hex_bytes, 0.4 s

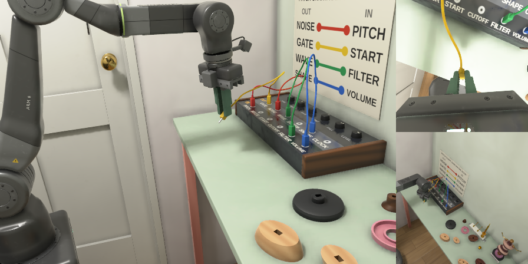R 46 269 790, 6 99 9, 64 2 -77, 12. Base. Camera 401, -3 38 92, 100 8 0

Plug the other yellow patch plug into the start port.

AA982E7DF805BC97C0FFF800800800
